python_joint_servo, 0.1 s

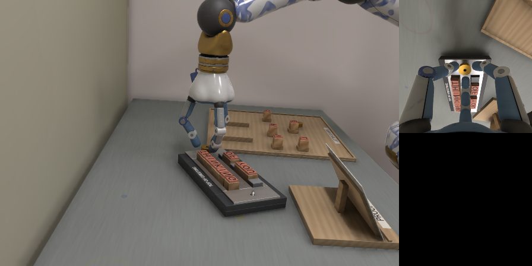R joints 4 61 35 58 -31 69 -145, 657 124 50, -1 1 -100, -99 14 1, 30, tips 0 -23 146, 20 12 147, -20 12 146. Torso joints 540. Base. Camera 697 946 347, -2 -95 -32, -100 0 6
arm.servo_j([0.074, 1.066, 0.604, 1.012, -0.550, 1.211, -2.535])
arm.gripper.move(0.030)
arm.move_thumb(0.000, -0.023, 0.146)
arm.move_index(0.020, 0.012, 0.147)
arm.move_middle(-0.020, 0.012, 0.146)
torso.move(0.540)
base.move(0.000, 0.000, 0.000)

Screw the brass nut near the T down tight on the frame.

arm.servo_j([0.078, 1.075, 0.614, 1.014, -0.562, 1.207, -2.599])
arm.gripper.move(0.031)
arm.move_middle(-0.020, 0.012, 0.147)
